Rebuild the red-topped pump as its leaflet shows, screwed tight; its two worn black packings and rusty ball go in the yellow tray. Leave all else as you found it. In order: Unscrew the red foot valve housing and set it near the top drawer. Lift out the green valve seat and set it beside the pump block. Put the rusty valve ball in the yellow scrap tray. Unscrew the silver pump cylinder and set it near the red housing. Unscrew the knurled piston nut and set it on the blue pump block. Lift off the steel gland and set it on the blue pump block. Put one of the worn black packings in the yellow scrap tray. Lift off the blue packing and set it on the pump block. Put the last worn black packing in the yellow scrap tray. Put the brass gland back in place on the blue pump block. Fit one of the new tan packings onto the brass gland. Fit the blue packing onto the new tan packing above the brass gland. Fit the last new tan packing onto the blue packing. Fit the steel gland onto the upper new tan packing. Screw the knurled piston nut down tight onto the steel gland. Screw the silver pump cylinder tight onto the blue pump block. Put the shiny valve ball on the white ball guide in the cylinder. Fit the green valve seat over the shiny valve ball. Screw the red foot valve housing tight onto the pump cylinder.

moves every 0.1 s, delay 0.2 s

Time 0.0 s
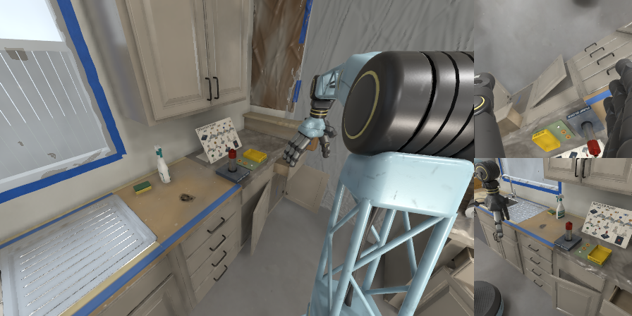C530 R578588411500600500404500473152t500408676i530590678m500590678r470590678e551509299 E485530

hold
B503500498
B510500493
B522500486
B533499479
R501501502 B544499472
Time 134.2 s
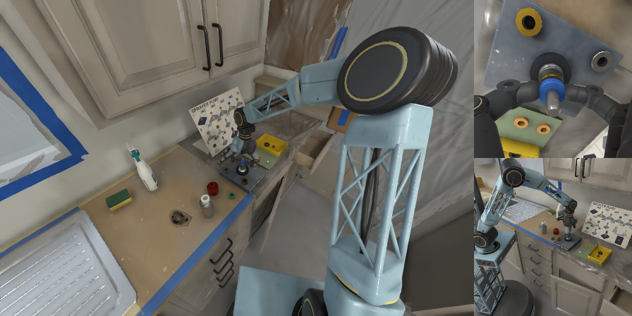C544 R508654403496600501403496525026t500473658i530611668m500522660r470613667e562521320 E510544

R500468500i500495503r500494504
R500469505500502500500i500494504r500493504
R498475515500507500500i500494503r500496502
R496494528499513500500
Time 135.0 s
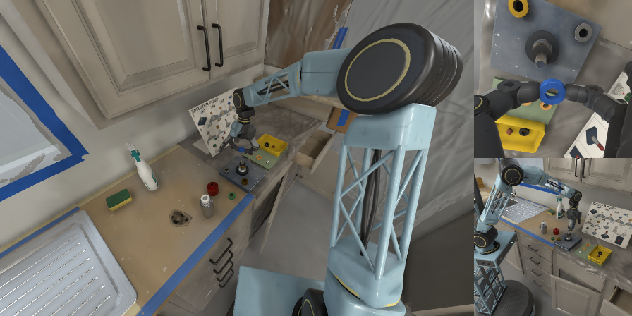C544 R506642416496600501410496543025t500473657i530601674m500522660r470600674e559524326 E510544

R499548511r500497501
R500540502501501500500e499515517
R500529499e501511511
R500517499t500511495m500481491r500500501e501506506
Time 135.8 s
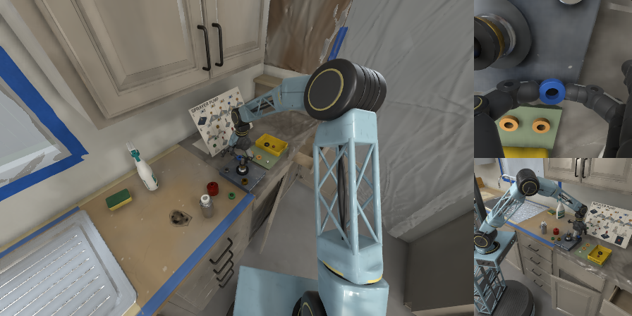C543 R504667424496600502416496554028t500472658i530597676m500524661r470596676e556535339 E510544

Rm500500499
Rt500496500i500502499m500504499r500502499
Rt500495500i500514492m500506499r500515492
Rt500495500i500517490m500506499r500519489
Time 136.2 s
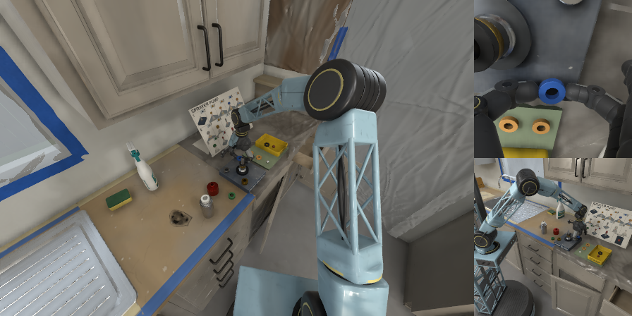C543 R504667424496600502416496554031t500471657i530597676m500525661r470597675e556535338 E510544

Rt500499500i500516490m500502500r500520486
R500495500t500501500i500513490r500513490
R500487500t500501500i500511491m500500501r500509492
R501473500t500499500m500501500r500506495
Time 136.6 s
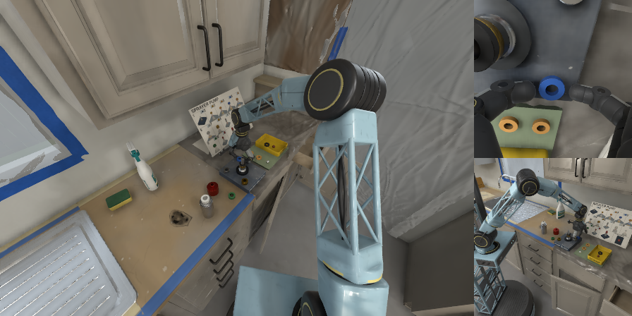C543 R504667424496600502416496554040t500467657i530615665m500530660r470616663e556535338 E510544

R501460498t500499501
R503452489500502500500i500502498m500501500
R504450477500504500500
R506458463500505499500
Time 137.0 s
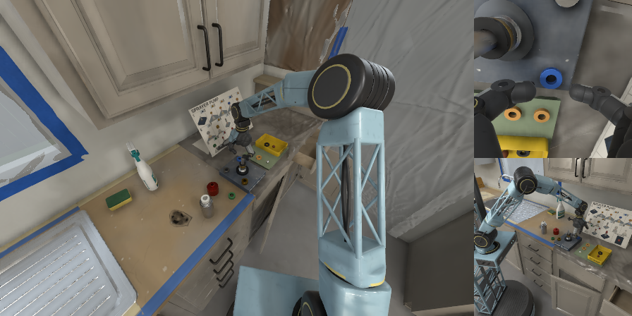C544 R505655424496600502416495554041t500467658i530623658m500531660r470624657e557529331 E510544

R507469455499506499500
R507486459499506500500
R506498471499504500500
R503503485499502500500
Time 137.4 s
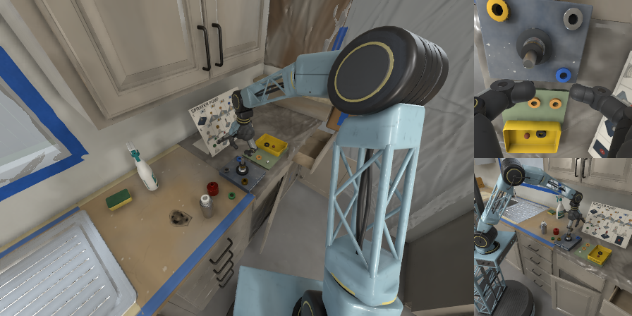C543 R507640409497600503420495560041t500466658i530624657m500531660r470624657e558517314 E510544

hold
hold
R501501500
hold
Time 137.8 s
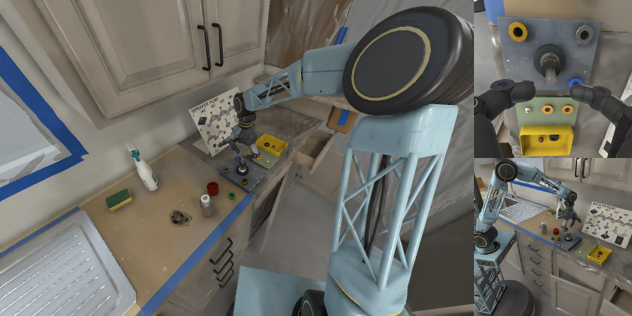C543 R508640403497600503422495562041t500466658i530624657m500531660r470624657e558515312 E510544

R500503499
R499509500
R499519500
R500531500
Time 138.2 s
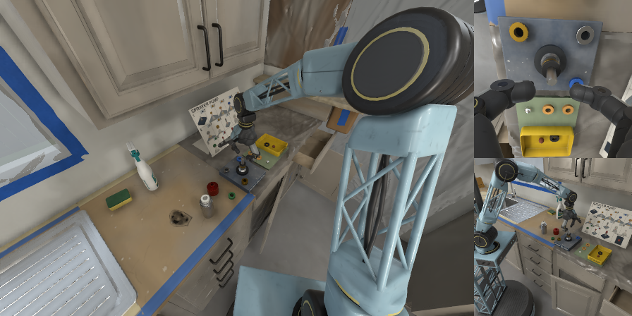C543 R508641403497600503422496562041t500466658i530624657m500531660r470624657e558516313 E510544

R500536500
R500532499
R500521500t500504500m500497500
R501511500t500506500m500495500
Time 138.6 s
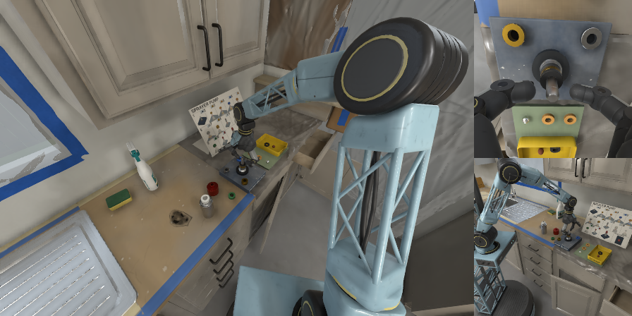C543 R508653403497600502422496562041t500466658i530624657m500531660r470624657e557520319 E510544

R500505500m500495500
Rt500504500m500495500
Rt500498500m500495500
R500500500m500499500
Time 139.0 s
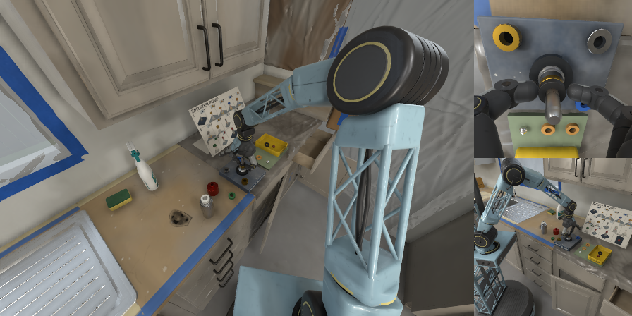C544 R508657403497600502422496562032t500471658i530624657m500527660r470624657e557520320 E510544

Rt500505497i500498502m500490495r500498502
Rt500515492i500493506m500477487r500494505
Rt500522488i500493506m500467478r500493506
Ri500492506m500468480r500492506
R501495500t500522490i500492506m500467480r500492506
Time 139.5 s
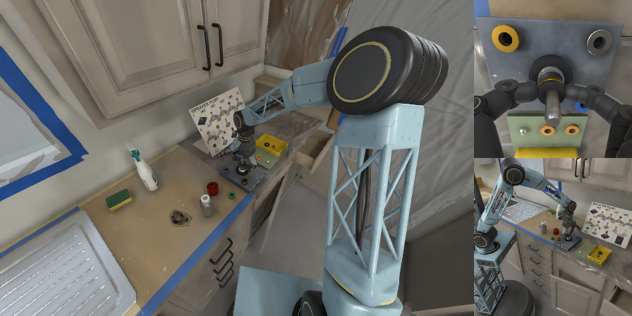C544 R508658403497600502422496562027t500472657i530621660m500523659r470621660e557521320 E510544

R501491500i500492506r500492506
R501483500t500522489i500492505m500467479r500492505
R500475500i500492505r500492505
R500469501i500492505r500492505
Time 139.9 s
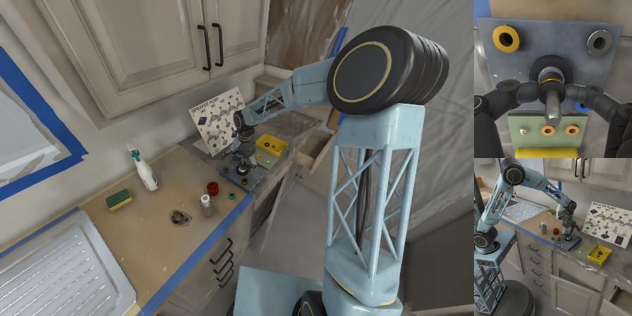C544 R508656403497600502422496562026t500473658i530611668m500522660r470612667e557520319 E510544

R501468501t500522487i500492505r500492505
R503468503i500493504r500492504
R506474507500501500500
R514483518500502500500r500495502
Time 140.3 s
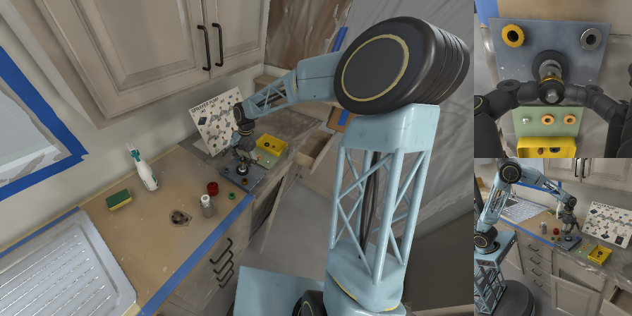C544 R508646403497600503422496562026t500473658i530601674m500522660r470602673e558517314 E510544

R522495530501503501500
R531505542501504502500t500521488i500498501m500468479r500497501
R538505549501504502500t500518490i500496501m500472483r500495502e519519529
R541504554501505502500t500514492i500494502m500477487r500492503e520522531
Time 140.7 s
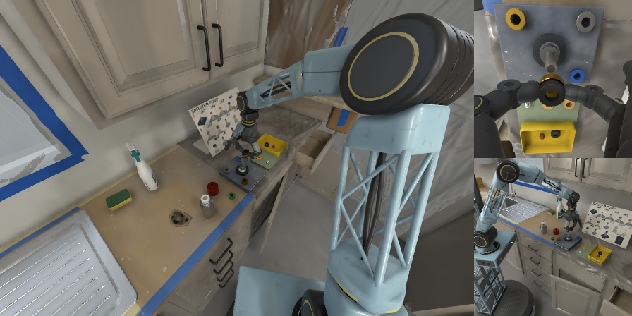C544 R514641412496600504424495564026t500473658i530598675m500522660r470596675e561519317 E510544

R541503556502505501500t500511494i500494502m500482491e519524530
R541508555503505501500t500512494m500481490r500499501e517527531
R541514556503505501500t500515493i500499500m500477488r500503499e516530533
R542521555503505502500t500517491i500502499m500474485r500504499
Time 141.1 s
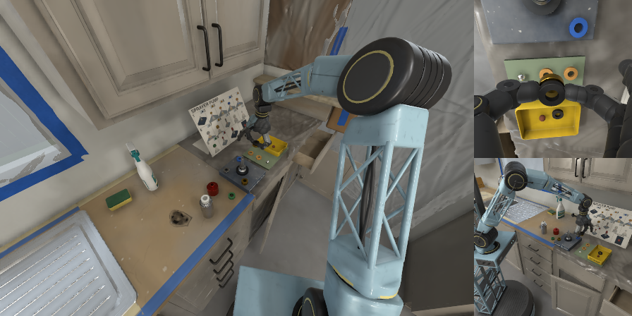C543 R530642433494600505428492569027t500472658i530592677m500522660r470589678e568529331 E510544

R542525555503505502500t500519490m500471482r500503499
R539527551502505502500t500521488m500468479
R534525546502505501500t500522488i500502500m500467479r500501499
R525520534
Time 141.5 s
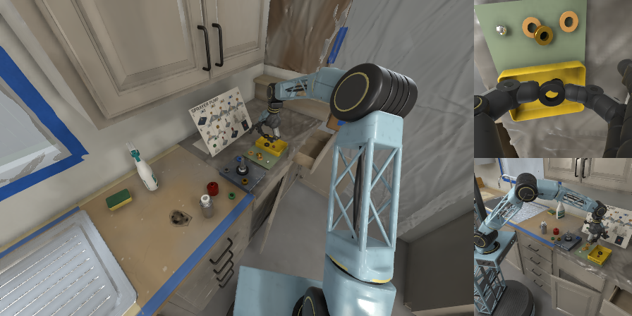C543 R546651455492599508433489574026t500473658i530593677m500522659r470593677e574544345 E510544

R516512522503502500500t500518492m500480489
R507506510t500515495m500484493r500501500
Rt500494506i500530480m500508510r500531480
Rt500496504m500504508
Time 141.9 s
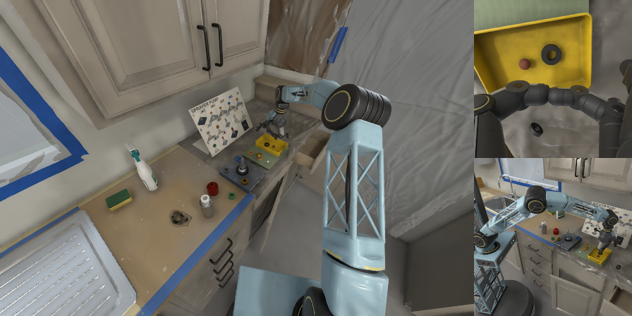C544 R556658468491599510437487576000t500485653i530595677m500504651r470594676e577553352 E510544

Rt500500503m500502506
R500500500500500500500t500505501
Rt500506500r500503498
Rt500506500
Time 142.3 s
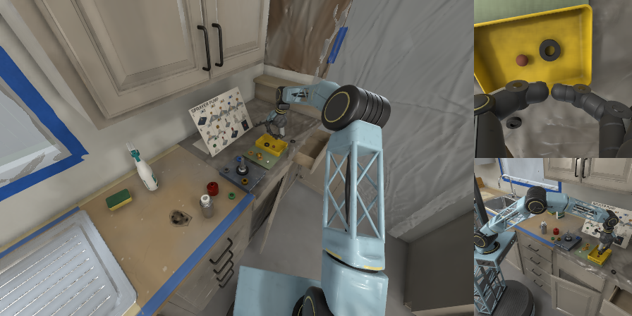C543 R556658468491599511437486576001t500484658i530623658m500507660r470623658e577553352 E510544

Rt500502499m500497498
R503499500t500499499m500499498r500499501
R509500502499500499500t500491501m500508500
R521500505498500499500t500484501m500519500
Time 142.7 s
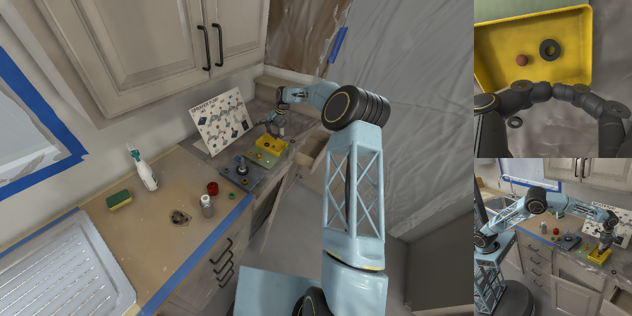C543 R556658468491599511437486576000t500487658i530624657m500507660r470625656e577553352 E510544

R534500508497500498500t500483500m500521500
R548503510496500497500
R558506512496500496500m500507500
R559514513495501496500
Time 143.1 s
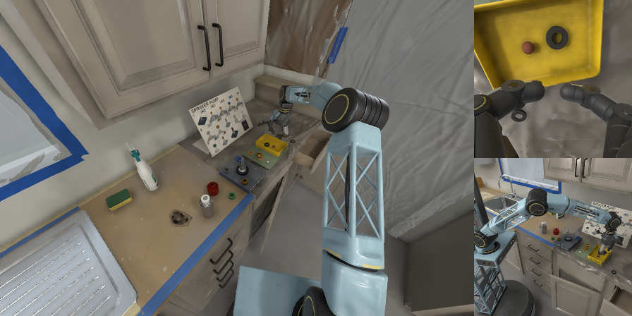C544 R566658470493599508437490577029t500473659i530625657m500525660r470625657e580559355 E510544

R554521513496501496500
R542523510497500497500
R528518506498500498500
R516510503499500498500
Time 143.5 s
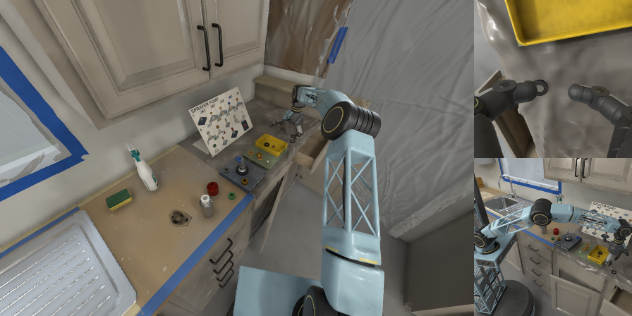C544 R588664475498600502437498577037t500468658i530625657m500529660r470625657e585573362 E510544

hold
hold
hold
hold
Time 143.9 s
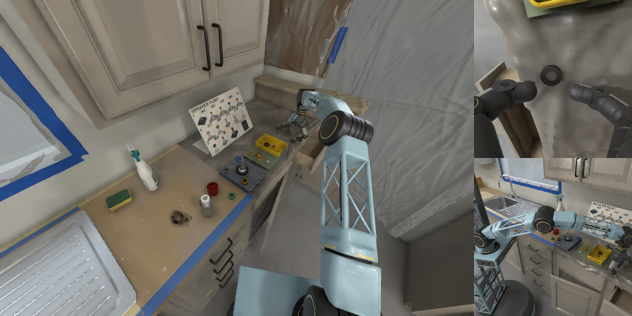C544 R594668477500600500437500577038t500468658i530625657m500529660r470625657e586577363 E510544

hold
hold
R500500500
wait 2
R498507498
R498513497
R498516497
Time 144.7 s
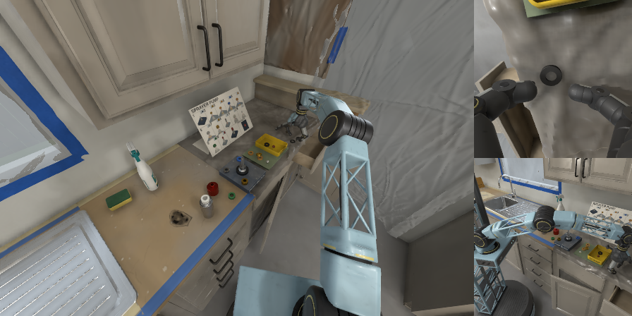C544 R594668477500600500437500577038t500468658i530625657m500529660r470625657e586577363 E510544

R500513499t500504500m500499500
R500509499t500507500m500495500
R500505500
R500504501500500501500m500495500
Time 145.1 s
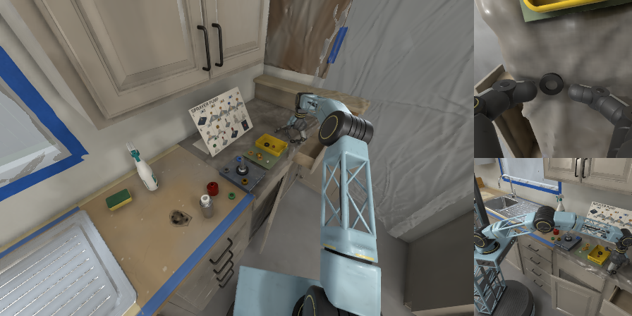C543 R593674476500600500437500577035t500470657i530625657m500529660r470625657e586578364 E510544

Rm500495500
Rt500501501m500495500
Rt500502501m500495500
R499503500t500502501m500495500
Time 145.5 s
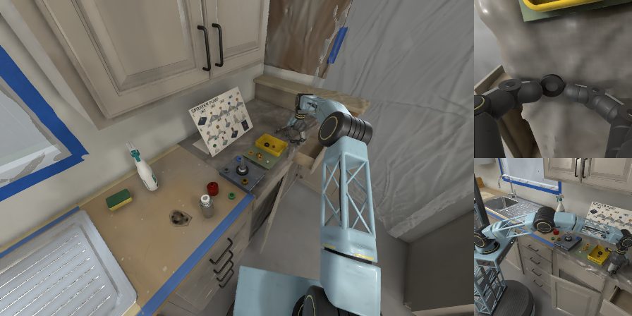C543 R593674476500600500437500577024t500475657i530625657m500522660r470625657e586578364 E510544

Rt500503500m500495500
Rt500503501m500495500
Rt500503501m500495500
Rt500503501m500495500
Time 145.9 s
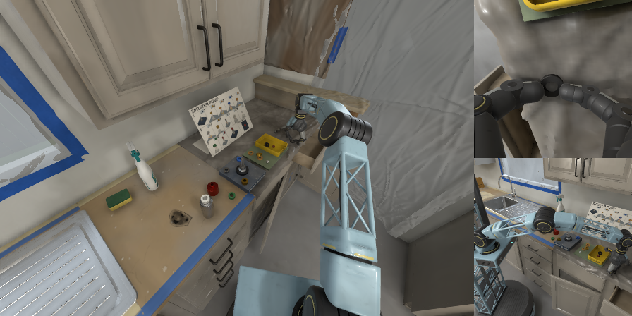C543 R593674476500600500437500577015t500478657i530625657m500516660r470625657e586578364 E510544

Rt500504500m500495500
Rt500504500m500495500
Rt500504500m500495500
Rt500504501m500497500
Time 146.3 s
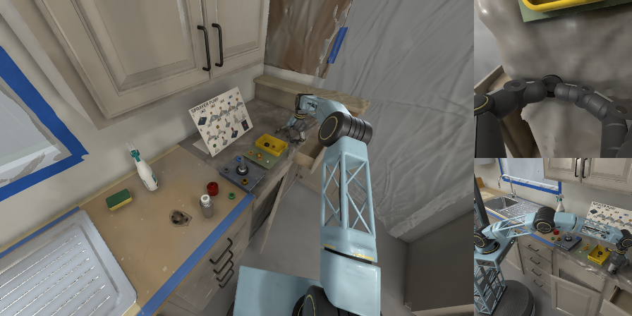C543 R593674476500600500437500577005t500482657i530625657m500510660r470625657e586578364 E510544

Rt500504500
Rt500504500
Rt500505500
R500500500t500498500m500507500
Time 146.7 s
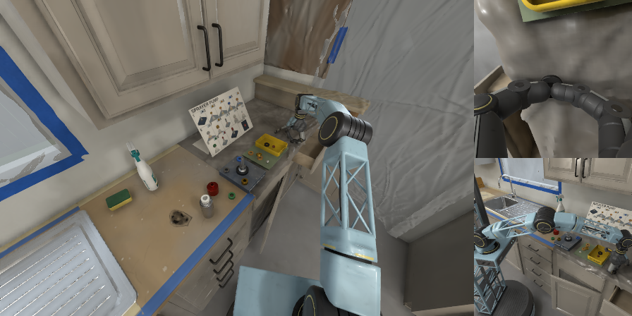C543 R593674476500600500437500577000t500486658i530625657m500507660r470625657e586578364 E510544

R500498500t500493500m500510500
R500497500t500489501m500512500
Rt500488500m500512500
Rt500488501m500511500
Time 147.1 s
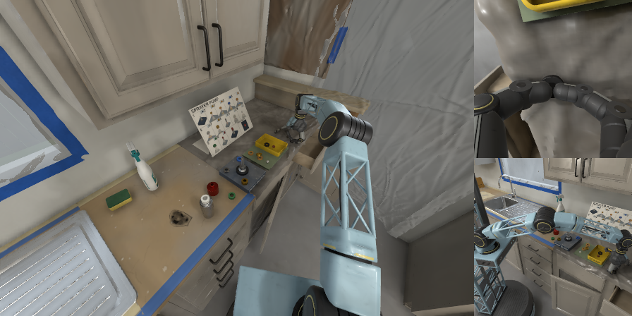C544 R593674476500600500437500577007t500484658i530625657m500514660r470625657e586578364 E510544

Rt500489500m500510500
Rm500507500
Rt500494500
Rt500495500
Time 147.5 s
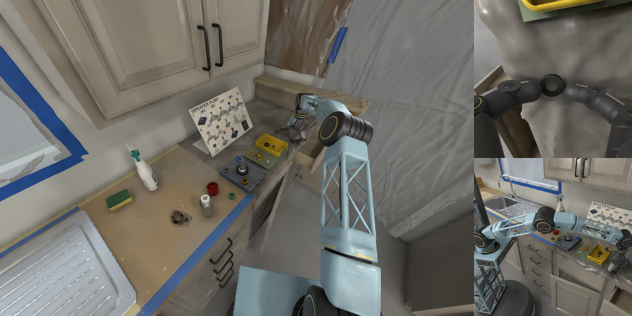C543 R593673476500600500437500577033t500471658i530625657m500527660r470625657e586578364 E510544

Rt500496501
hold
hold
hold
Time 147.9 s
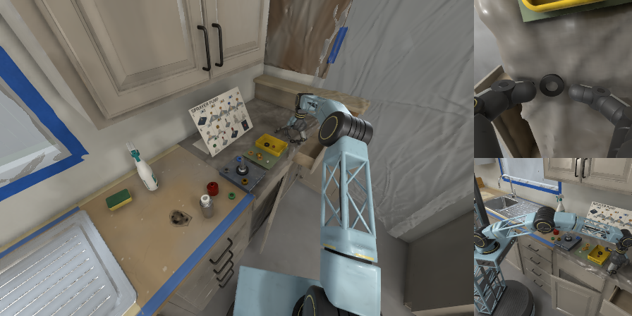C543 R593673476500600500437500577040t500466657i530625657m500530660r470625657e586578364 E510544

R500503499t500499501
R500505499
R500506500t500500502
R500507500500500500500t500501501m500498500
Rt500505501m500495500
hold
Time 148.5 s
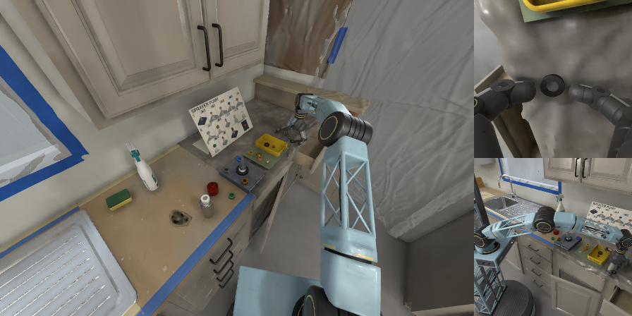C543 R593674476500600500437500577040t500467657i530625657m500530660r470625657e586578364 E510544

Rm500495500
Rm500495500
Rt500502501m500495500
Rm500495500
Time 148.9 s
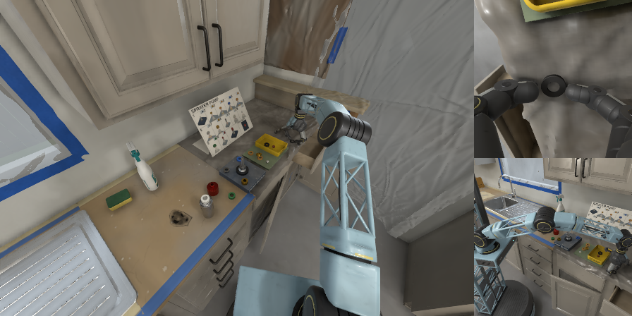C543 R593674476501600499437501577030t500471656i530625657m500524660r470625657e586579364 E510544

Rt500503502m500495500
Rt500503502m500495500
Rt500503502m500495500
Rt500503501m500495500
